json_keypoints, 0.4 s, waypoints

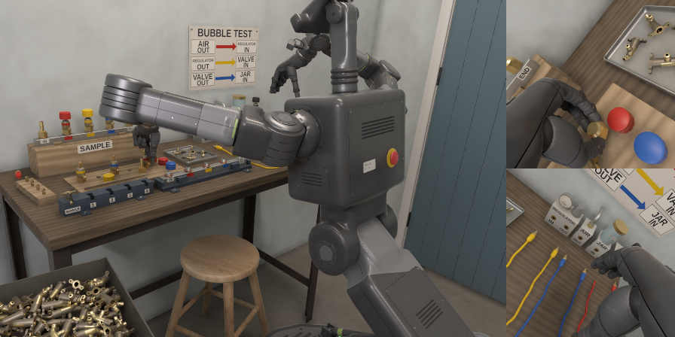R 452 -223 234, 0 0 -100, 100 0 0, 96, tips 15 -12 123, 21 106 124, 4 106 125, -13 107 122, -28 104 102. L 609 211 35, 0 0 -100, -93 37 0, 15, tips 15 -31 124, 23 -63 125, 6 -58 125, -10 -40 59, -21 -40 53. Base. Camera -509 857 479, 67 -66 -35, -69 -73 6
{"right": {"points": [452.9, -222.7, 354.5, 394.5, -222.6, 234.7, 510.5, -222.6, 234.3], "thumb": [14.9, -12.0, 123.1], "index": [21.1, 105.6, 124.2], "middle": [3.9, 106.3, 125.3], "ring": [-12.6, 106.7, 121.6], "little": [-28.1, 104.4, 102.2]}, "left": {"points": [609.9, 211.3, 155.0, 593.2, 217.7, 35.1, 625.5, 205.0, 34.9], "thumb": [15.1, -30.7, 124.0], "index": [23.4, -62.6, 125.0], "middle": [5.8, -58.2, 124.9], "ring": [-9.5, -39.9, 58.7], "little": [-21.0, -39.5, 53.3]}, "base": [0.0, 0.0, 0.000]}

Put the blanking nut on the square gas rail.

{"right": {"points": [452.5, -222.8, 354.6, 394.3, -222.7, 234.7, 510.3, -222.8, 234.5]}, "left": {"points": [583.0, 174.7, 199.4, 572.5, 176.0, 79.4, 592.3, 172.9, 79.3], "thumb": [16.2, -40.0, 121.2], "index": [22.5, -57.5, 123.6], "middle": [5.5, -54.2, 123.4], "ring": [-10.0, -41.3, 56.5], "little": [-20.9, -40.5, 52.1]}, "base": [-0.2, -0.2, 0.000]}
